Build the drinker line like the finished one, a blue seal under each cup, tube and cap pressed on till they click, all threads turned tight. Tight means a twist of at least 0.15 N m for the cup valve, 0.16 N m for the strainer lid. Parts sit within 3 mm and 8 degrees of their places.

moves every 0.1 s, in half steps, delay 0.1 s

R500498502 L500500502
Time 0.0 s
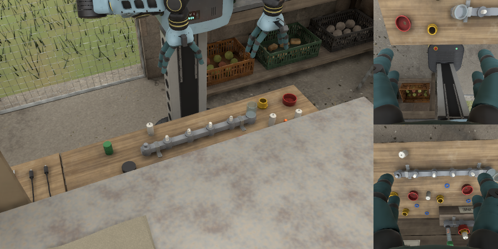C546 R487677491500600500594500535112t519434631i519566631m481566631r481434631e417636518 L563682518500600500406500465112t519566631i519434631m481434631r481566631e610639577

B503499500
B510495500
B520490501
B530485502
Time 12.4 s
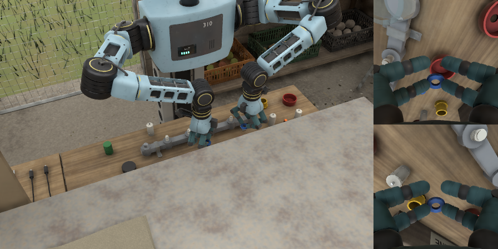C546 R504734457500600499537501593012t519486609i519514609m481515610r481485610e434653443 L545734475500600499564499423012t519514609i519486609m481485610r481515610e603645512

L496500510
Rm500493495
Rr500507496 Lm500508495
Lr500492495
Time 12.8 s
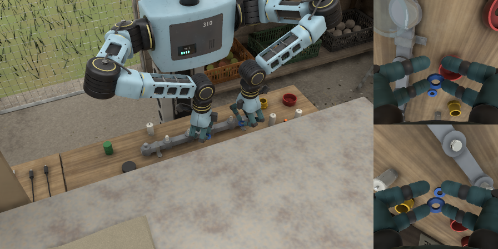C546 R504735461500600499535501594012t519486609i519514609m481515610r481485609e434653442 L544734477500600500558500418012t519514609i519486609m481485610r481515610e603645512

hold
Lm500508494r500492494 B496498500
Rm500492494r500508495 B485493500
Lm500509494r500491494 B471488499
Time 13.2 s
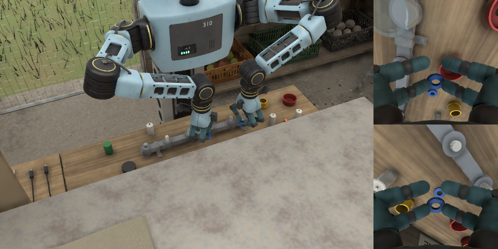C546 R503735461500600500535500594012t519486609i519514609m481515610r481485609e432653444 L544734477500600501558501419012t519514609i519486609m481485610r481515610e601645514

L492494508498500500500 B464485499
Rr500509495 B468486499
Rm500491494 Lm500509493 B481491500
Lr500490494
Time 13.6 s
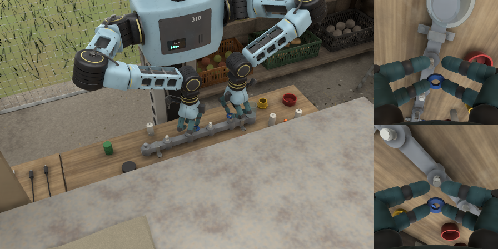C546 R491734474501600499535501594012t519486609i519514609m481515610r481485609e422653454 L532733490500600499558499418012t519514609i519486609m481485610r481515610e592645523

Lm500510493
Rr500510494 Lr500490493
Lm500510493
Rm500490493 Lr500489493
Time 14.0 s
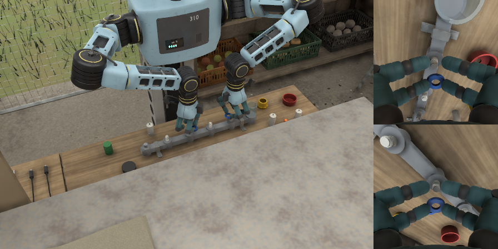C546 R493735471500600500535500593012t519486609i519514609m481515610r481485610e423653454 L533734487499600501558501419012t519514609i519486609m481485610r481515610e592645523

hold
hold
Rr500511493 Lm500511492
Rm500489493 Lr500488492
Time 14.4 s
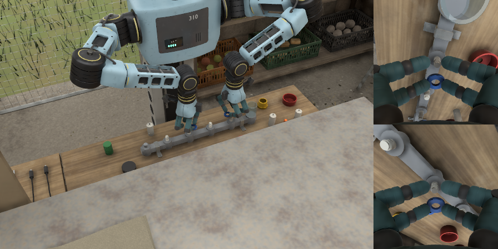C546 R492734472500600499535501594012t519486609i519514609m481515610r481485610e423653454 L533734488500600500558500418012t519514609i519486609m481485610r481515610e592645523

hold
hold
Rm500489492r500512492 Lm500512492
Lr500487492
